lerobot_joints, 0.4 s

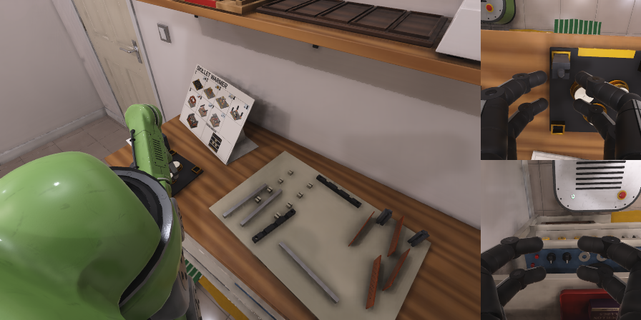R joints -5 -42 -5 134 147 104 62, 172 -190 768, 1 0 -100, 0 100 0, 34, tips 19 -25 130, 18 25 131, -18 25 131, -18 -25 130. L joints 58 -5 81 32 125 140 -21, 323 587 979, -1 0 -100, -2 100 0, 31, tips 18 23 147, 18 -23 146, -18 -23 146, -18 23 146. Torso joints 753. Base. Head 39 46. Camera 93 53 1601, 54 44 -72, 63 -77 0
{"right_j1.pos": -4.8, "right_j2.pos": -42.1, "right_j3.pos": -5.1, "right_j4.pos": 133.7, "right_j5.pos": 147.1, "right_j6.pos": 104.2, "right_j7.pos": 62.0, "right_grip.pos": 27, "right_thumb_x.pos": 18.8, "right_thumb_y.pos": -24.8, "right_thumb_z.pos": 130.4, "right_index_x.pos": 18.4, "right_index_y.pos": 24.7, "right_index_z.pos": 130.6, "right_middle_x.pos": -18.4, "right_middle_y.pos": 25.0, "right_middle_z.pos": 130.9, "right_ring_x.pos": -18.4, "right_ring_y.pos": -24.8, "right_ring_z.pos": 130.4, "left_j1.pos": 57.5, "left_j2.pos": -4.7, "left_j3.pos": 81.2, "left_j4.pos": 32.2, "left_j5.pos": 125.2, "left_j6.pos": 140.0, "left_j7.pos": -20.5, "left_grip.pos": 24, "left_thumb_x.pos": 18.4, "left_thumb_y.pos": 23.3, "left_thumb_z.pos": 146.9, "left_index_x.pos": 18.4, "left_index_y.pos": -23.4, "left_index_z.pos": 146.3, "left_middle_x.pos": -18.4, "left_middle_y.pos": -23.1, "left_middle_z.pos": 146.5, "left_ring_x.pos": -18.4, "left_ring_y.pos": 23.4, "left_ring_z.pos": 146.4, "t1.pos": 752.8, "forward.pos": 0.0, "left.pos": 0.0, "turn_left.pos": 0.0, "pan.pos": 39.2, "tilt.pos": 45.9}

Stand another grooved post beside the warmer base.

{"right_j1.pos": -4.8, "right_j2.pos": -42.1, "right_j3.pos": -5.1, "right_j4.pos": 133.7, "right_j5.pos": 147.1, "right_j6.pos": 104.3, "right_j7.pos": 62.0, "right_grip.pos": 27, "right_thumb_x.pos": 18.8, "right_thumb_y.pos": -24.8, "right_thumb_z.pos": 130.4, "right_index_x.pos": 18.4, "right_index_y.pos": 24.7, "right_index_z.pos": 130.7, "right_middle_x.pos": -18.4, "right_middle_y.pos": 25.0, "right_middle_z.pos": 130.9, "right_ring_x.pos": -18.4, "right_ring_y.pos": -24.7, "right_ring_z.pos": 130.4, "left_j1.pos": 49.8, "left_j2.pos": 0.6, "left_j3.pos": 78.9, "left_j4.pos": 32.0, "left_j5.pos": 122.6, "left_j6.pos": 142.0, "left_j7.pos": -14.5, "left_grip.pos": 25, "left_thumb_x.pos": 18.4, "left_thumb_y.pos": 23.8, "left_thumb_z.pos": 146.9, "left_index_x.pos": 18.4, "left_index_y.pos": -24.2, "left_index_z.pos": 146.3, "left_middle_x.pos": -18.4, "left_middle_y.pos": -23.9, "left_middle_z.pos": 146.4, "left_ring_x.pos": -18.4, "left_ring_y.pos": 23.7, "left_ring_z.pos": 146.3, "t1.pos": 752.8, "forward.pos": 0.0, "left.pos": -0.1, "turn_left.pos": 0.0, "pan.pos": 39.1, "tilt.pos": 45.9}
